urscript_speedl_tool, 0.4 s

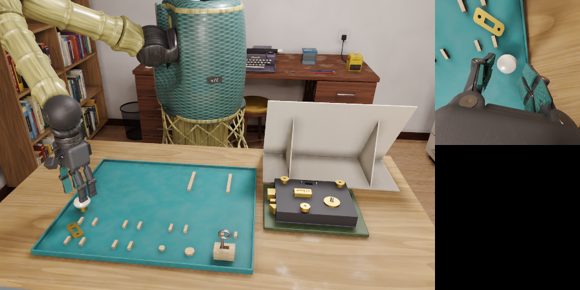R -384 566 794, -1 100 1, -81 -1 59, 57. Base. Camera 641, 0 48 88, 100 0 0

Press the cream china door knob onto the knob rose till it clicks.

speedl(in_tool([0.007, -0.004, 0.060, 0.02, 0.00, 0.00]), a=5)
rq_move(125)
set_base([0.000, 0.000, 0.000])
